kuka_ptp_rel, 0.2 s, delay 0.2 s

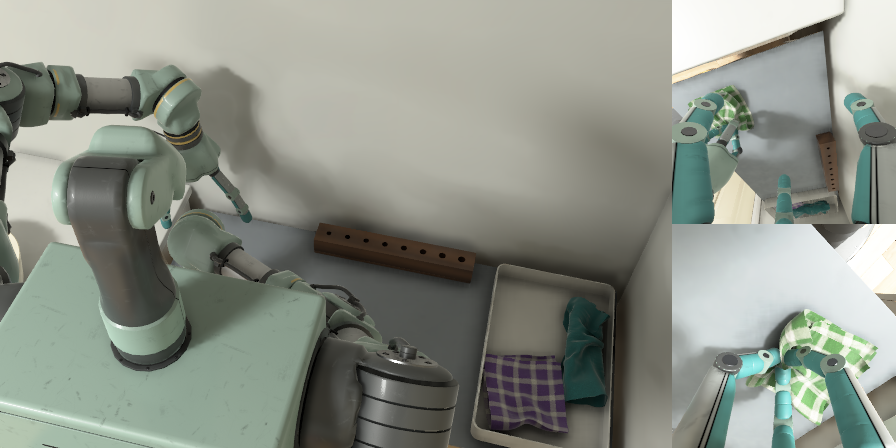R joints 41 -14 -69 62 69 -113 5, 408 141 17, 0 -3 -100, -13 99 -3, 2, tips 0 -11 143, 6 3 142, -8 3 142. L joints 88 33 -113 80 -101 70 37, 562 196 160, 1 -14 -99, 98 21 -3, 142, tips 0 81 147, 70 -40 146, -70 -40 147. Torso joints 510. Camera -302 -239 1205, 63 15 -76, 24 -97 0

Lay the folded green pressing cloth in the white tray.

R: PTP_REL {A1 0.19, A2 0.52, A3 0.67, A4 2.20, A5 1.77, A6 -2.38, A7 1.65}
R: GRIP(12.0)
